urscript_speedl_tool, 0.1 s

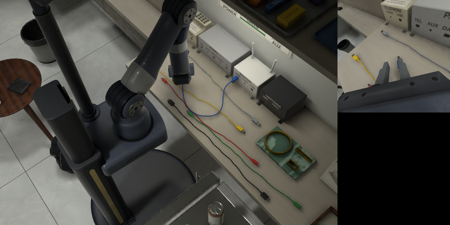R -61 1365 1166, -3 63 77, 100 0 4, 25. Camera 1418, -7 83 55, 100 9 0

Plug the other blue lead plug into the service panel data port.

speedl(in_tool([-0.018, 0.012, -0.003, 0.04, -0.11, 0.12]), a=5)
rq_move(223)
